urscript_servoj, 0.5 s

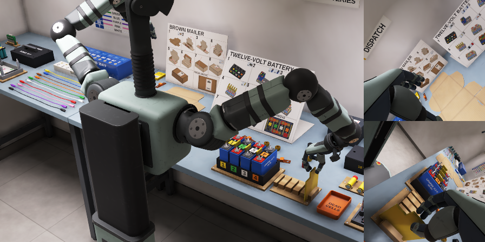R joints 144 44 -26 93 -22 -59 -118, 385 -413 114, 0 1 -100, 0 100 1, 16, tips 13 25 104, 20 54 105, 6 53 106, -8 34 55. L joints 170 60 50 103 84 -19 -53, 435 357 400, 0 0 -100, -100 0 0, 81, tips 13 10 103, 18 -89 104, 3 -89 105, -11 -90 102. Torso joints 740. Base. Camera -886 -959 1087, 65 57 -50, 63 -77 -6
servoj([2.5135, 0.7750, -0.4496, 1.6224, -0.3868, -1.0343, -2.0571]) # right
rq_move(206) # right
set_thumb([0.013, 0.025, 0.104]) # right
set_index([0.020, 0.054, 0.105]) # right
set_middle([0.006, 0.053, 0.106]) # right
set_ring([-0.008, 0.034, 0.055]) # right
servoj([2.9644, 1.0423, 0.8769, 1.7974, 1.4703, -0.3365, -0.9254]) # left
rq_move(0) # left
set_thumb([0.013, 0.010, 0.103]) # left
set_index([0.018, -0.089, 0.104]) # left
set_middle([0.003, -0.089, 0.105]) # left
set_ring([-0.011, -0.090, 0.102]) # left
set_torso([0.740])
set_base([0.000, 0.000, 0.0000])

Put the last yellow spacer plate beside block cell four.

servoj([2.5199, 0.7852, -0.4389, 1.6271, -0.3526, -1.0317, -2.0792]) # right
rq_move(218) # right
set_thumb([0.013, 0.028, 0.104]) # right
set_index([0.020, 0.051, 0.105]) # right
set_middle([0.006, 0.049, 0.105]) # right
servoj([2.9642, 1.0430, 0.8767, 1.7987, 1.4699, -0.3359, -0.9247]) # left
set_base([0.000, 0.000, -0.0002])
